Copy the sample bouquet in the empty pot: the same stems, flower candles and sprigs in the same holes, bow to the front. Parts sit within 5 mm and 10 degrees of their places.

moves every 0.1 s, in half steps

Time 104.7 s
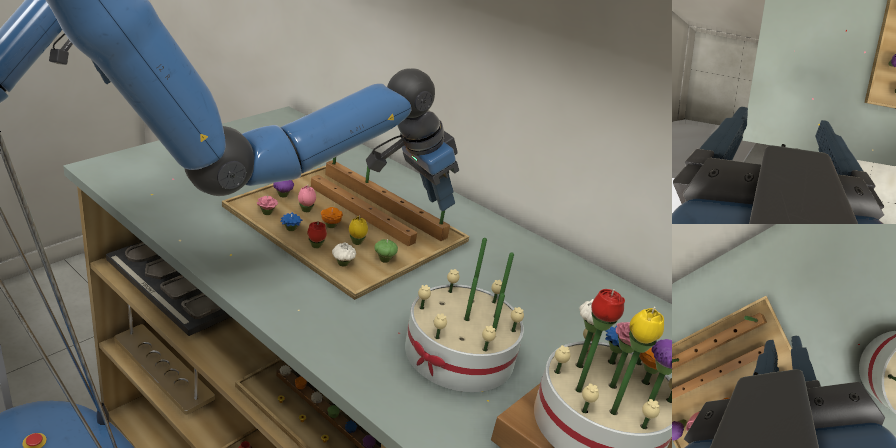C531 R560654529538590519545500410022e469616477 L407638593527591531568504427094e347628525

R494536583500508500500
R494528567500506500500
R495518546500504500500
R497508524
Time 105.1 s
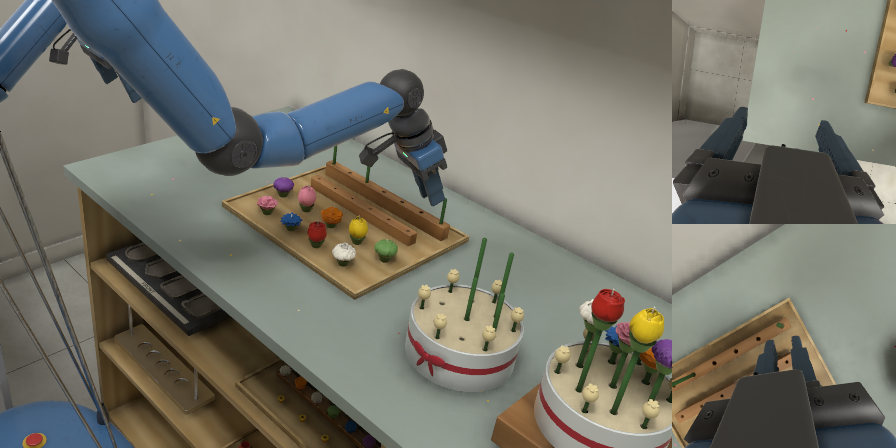C531 R559660542539591517541499409022e471612485 L408639593527591531568504427094e347628525

hold
hold
hold
hold
hold
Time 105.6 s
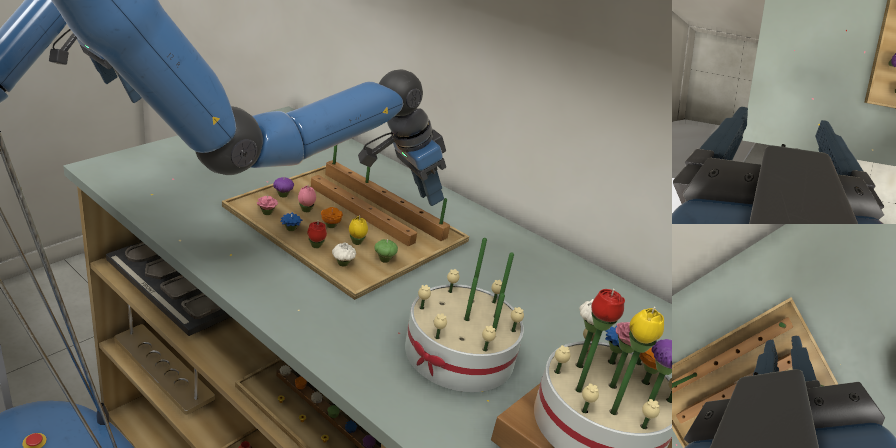C531 R559660543539591517541500409022e471612486 L407638593527591531568504427094e347628525

R517514507
R534528513
R538528514
R532524513
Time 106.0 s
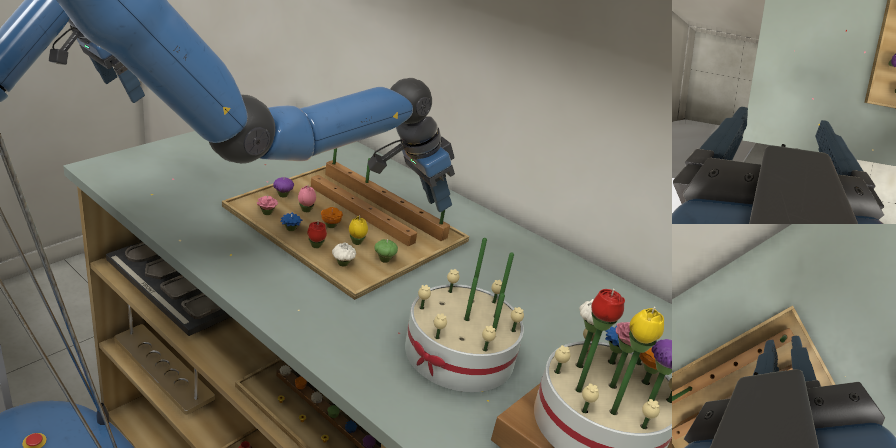C531 R564664545539591517541500409022e476607489 L407638593527591531568504427094e347628525

R516514509
hold
R498498499
R498498499500500500478
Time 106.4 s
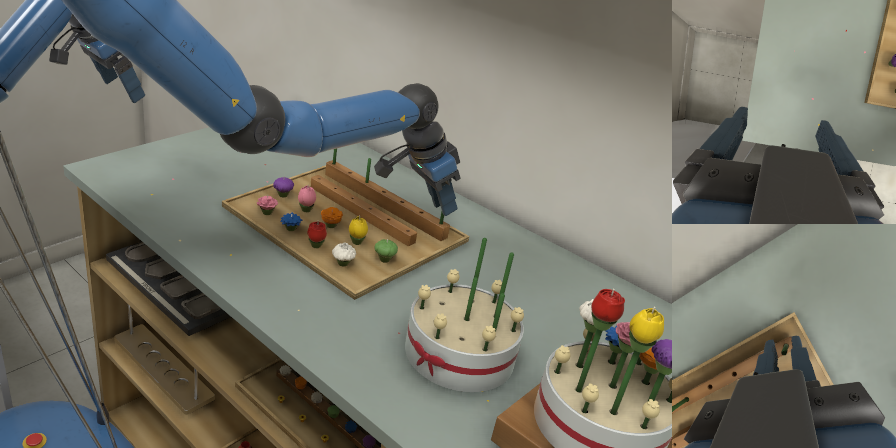C531 R567666546539591517541500409022e479605490 L407639593527591531568504427094e347628525

hold
hold
hold
hold
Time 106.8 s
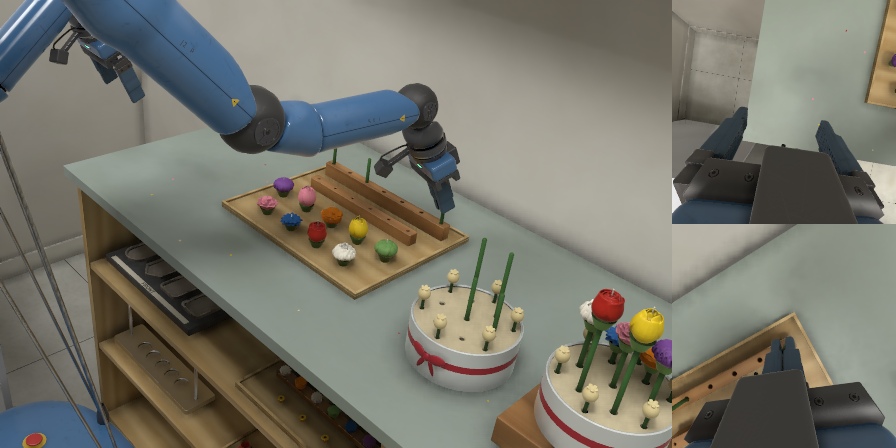C531 R567666546539591517541500409006e479605490 L408639593527591531568504427094e347628525

hold
hold
hold
R502476501
R501450498
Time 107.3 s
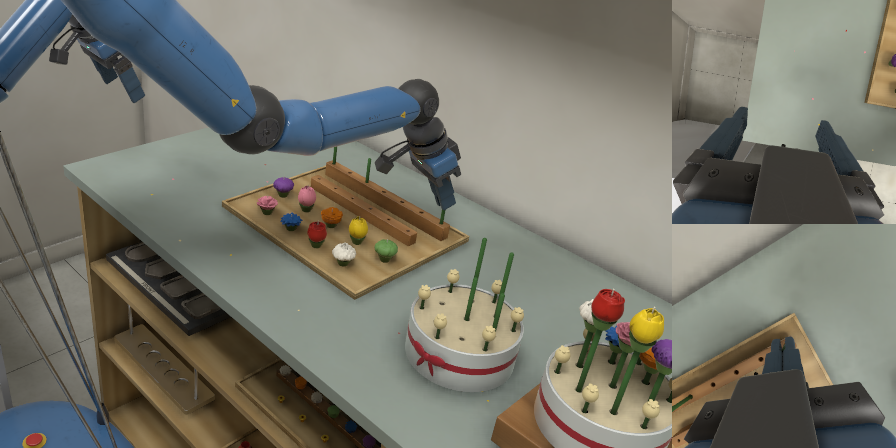C531 R567663546539591517541500409006e479605490 L408639593527591531568504427094e347628525

R495436486
R488438470
R478448444
R470462419
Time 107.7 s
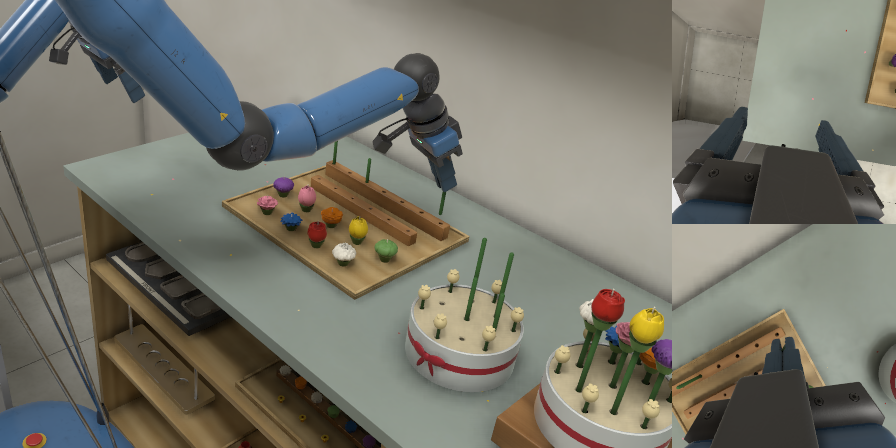C531 R563650537539590517541500409006e475609486 L407639593527591531568504427094e347628525

R468472404
R469480400499500502500
R474486397
R479488397
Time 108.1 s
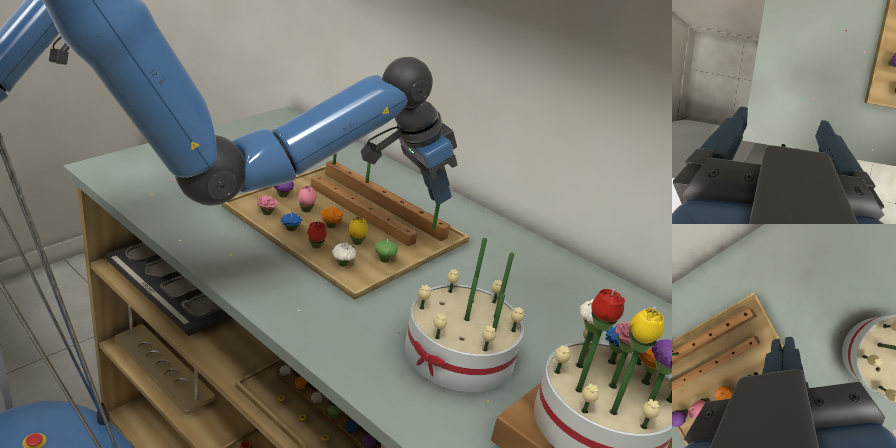C531 R557646515539591517541500409006e467618474 L407638593527591531568504427094e347628525

R483490396
R487492395
R494494395
R498494394
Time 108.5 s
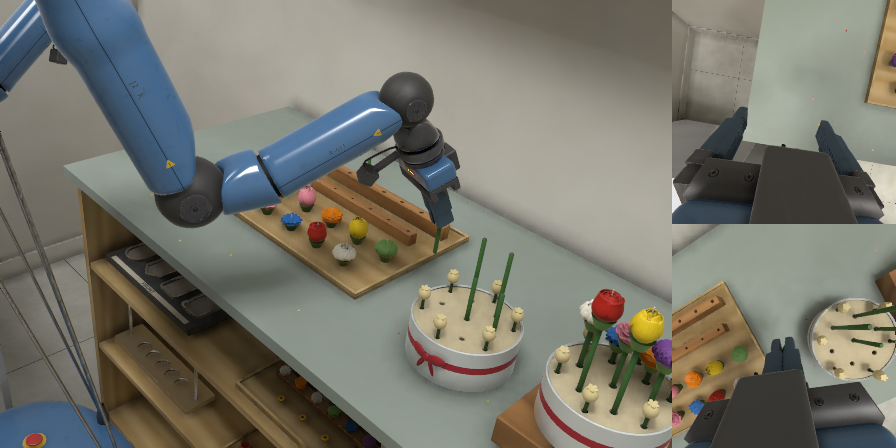C531 R555644493538591517541500409006e462622465 L407638593527591531568504427094e347628525

R502494395
R506496396
R512498397
R516500398
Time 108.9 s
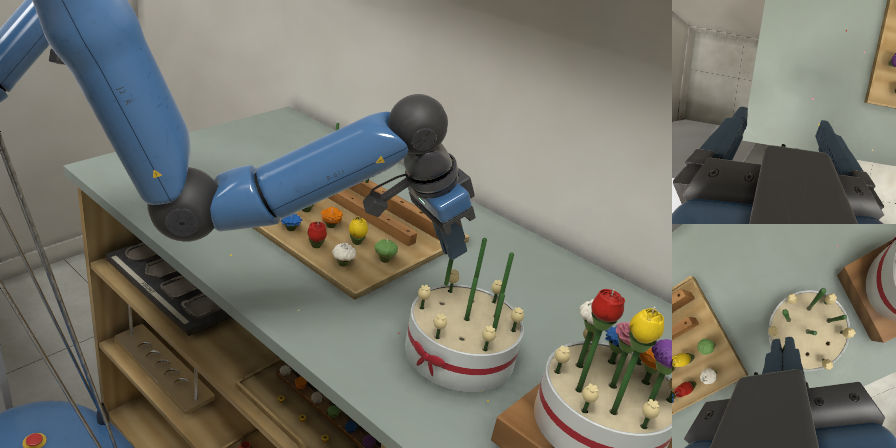C531 R557643470538591517541500409006e461622457 L407639593527591531568504427094e347628525

R519504401
R519510410
R516520436
R510526465
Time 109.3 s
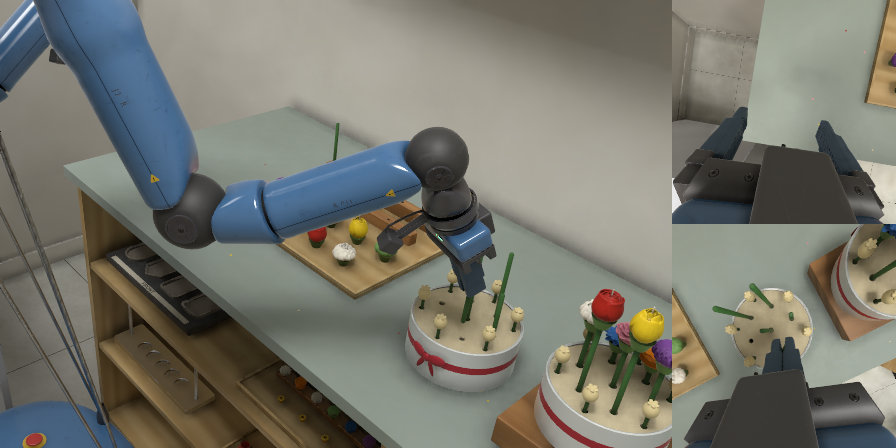C531 R561647453538591517541500409006e464621451 L408638593527591531568504427094e347628525

R504516487
hold
hold
hold
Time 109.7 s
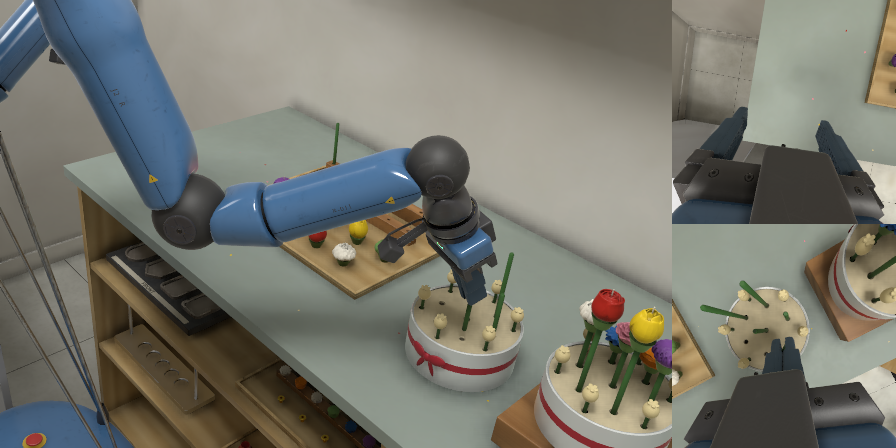C531 R561648452538591517541500409006e464621451 L407639593527591531568504427094e347628525

R500510500
R500520500
R500522500
R499520502
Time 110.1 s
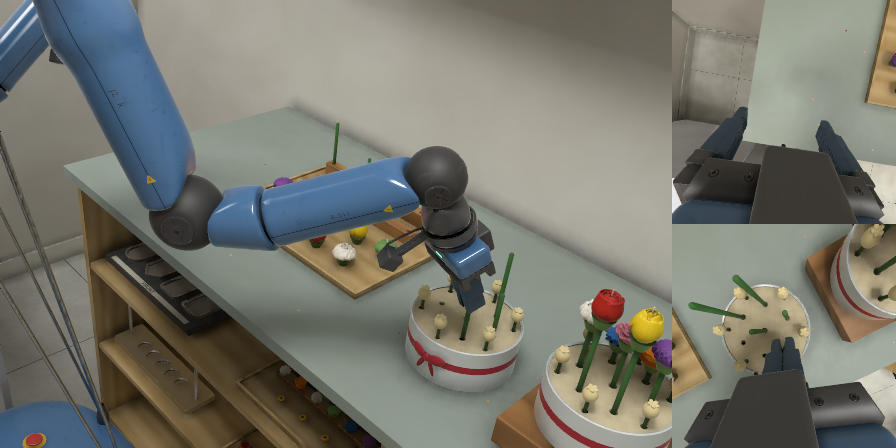C531 R561652452538591517541500409006e463622451 L408638593527591531568504427094e347628525

R499522502
R500528500
R500534500
R500536500
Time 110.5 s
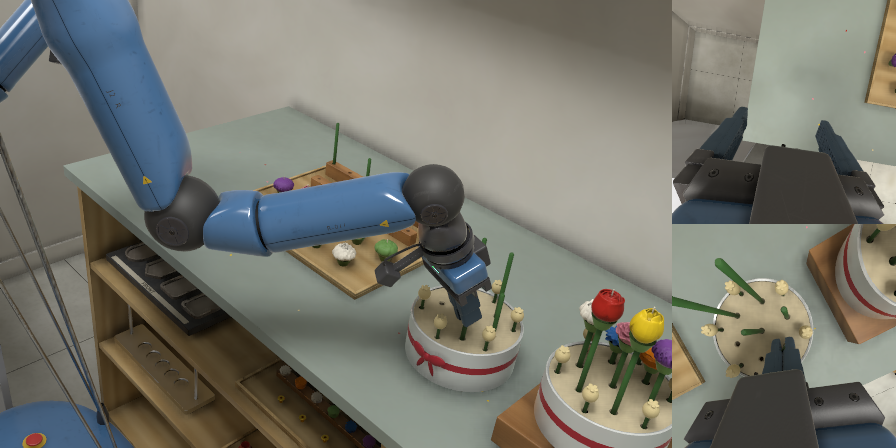C531 R561658452538591517541500409006e461622451 L407638593527591531568504427094e347628525

R500534500
R500526500
R500514500
hold
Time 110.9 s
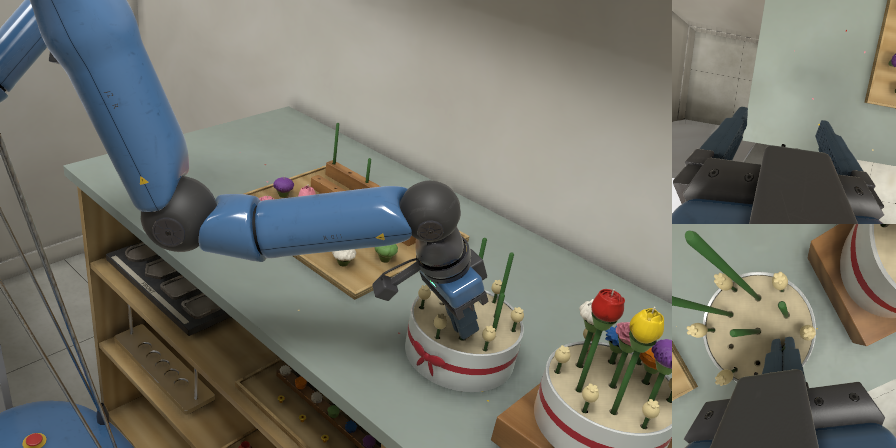C531 R561663452539591517541500409006e460623451 L407639593527591531568504427094e347628525

hold
R500502500500500500510
hold
hold
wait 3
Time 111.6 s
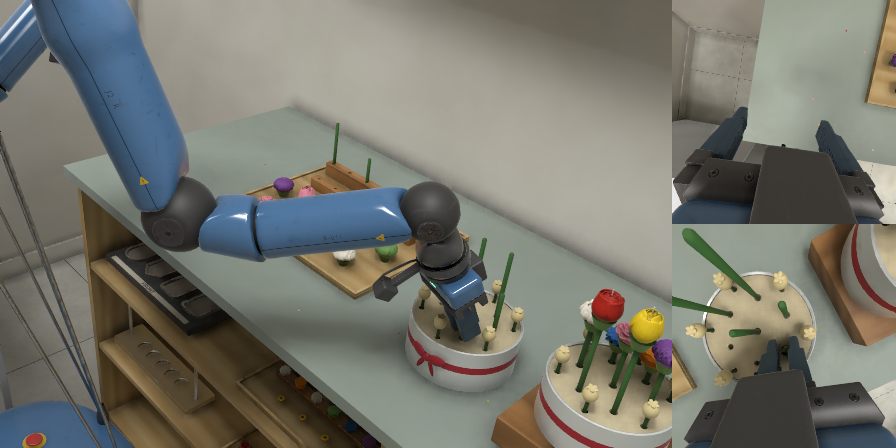C531 R561663452539591517541500409016e460623451 L408639593527591531568504427094e347628525

hold
hold
R500474500
R499452502
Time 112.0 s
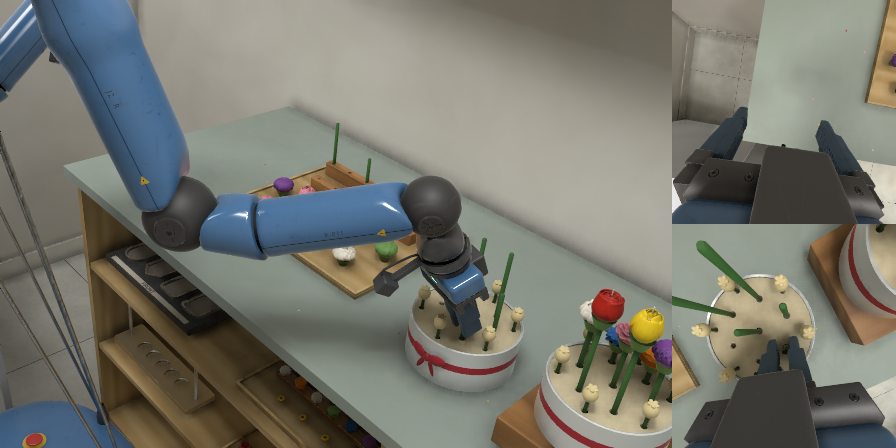C531 R561659452539591517541500409016e460623451 L407638593527591531568504427094e347628525

R492446514
R481454532500502500506
R467468559501504498500
R457482581501504498500
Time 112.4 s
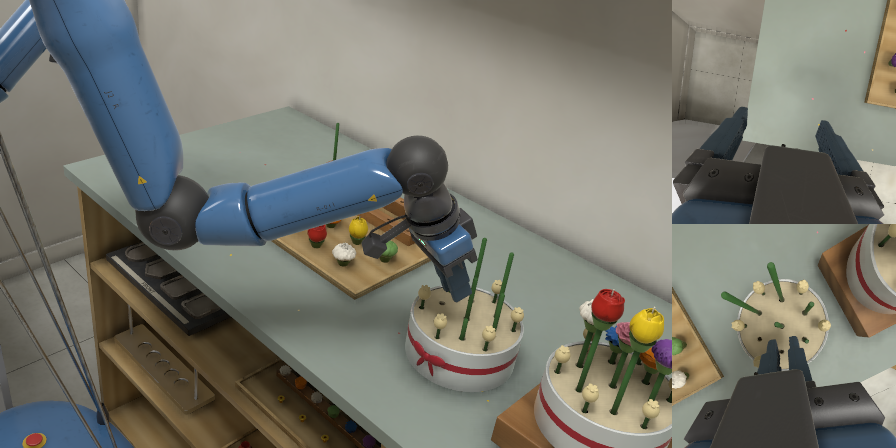C531 R556651462540590516539500408018e458623454 L408638593527591531568504427094e347628525

R454490591
R456496594501504498500
R457502594502504499500
R459504595502504499500
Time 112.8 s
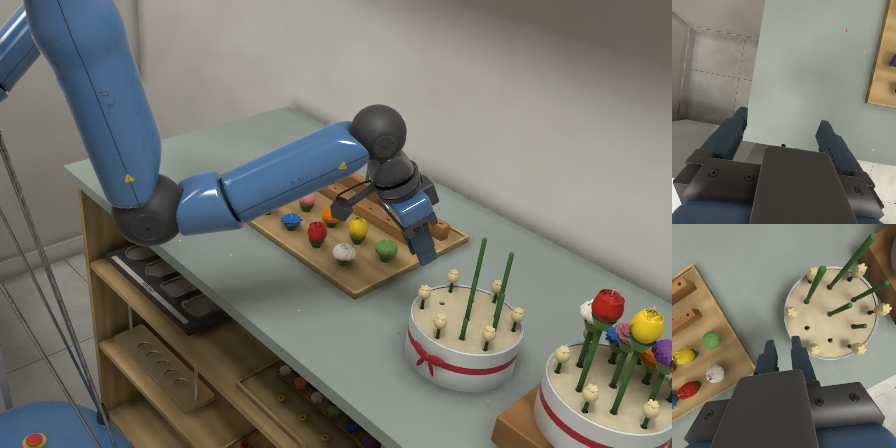C531 R546651482541590516536500407022e449626458 L407639593527591531568504427094e347628525

R461504597
R463506598501502498500
R467508599502504499500
R469508599502504499500
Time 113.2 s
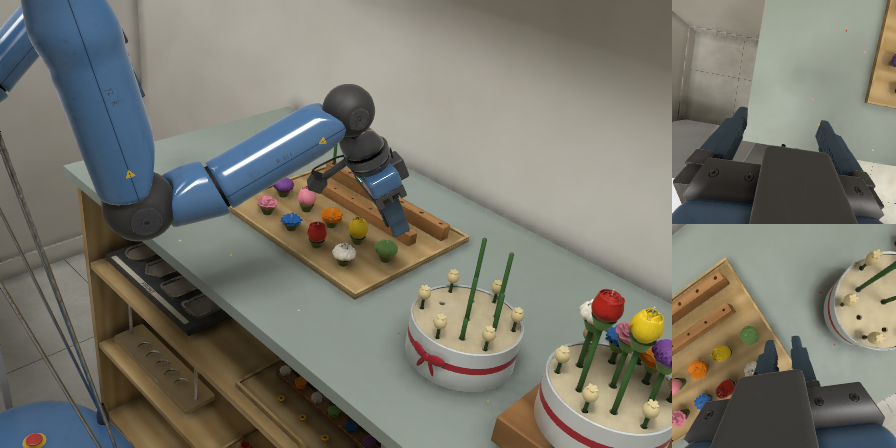C531 R538652504543589515533500406022e445627462 L407638593527591531568504427094e347628525

R470508600
R470510600501502498500
R475510599502504499500
R477508599502504499500
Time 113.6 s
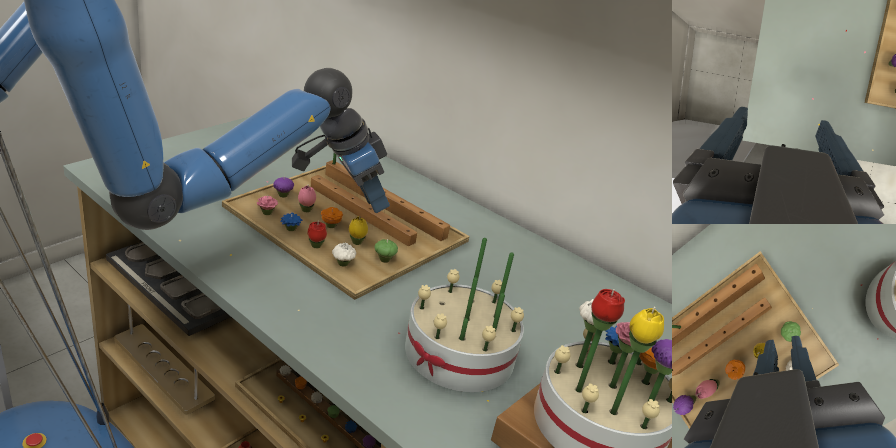C531 R531654526544588514531500405022e446626468 L407638593527591531568504427094e347628525

R478508602502504499500
R480510602
R484510602501502498500
R486508602501504498500
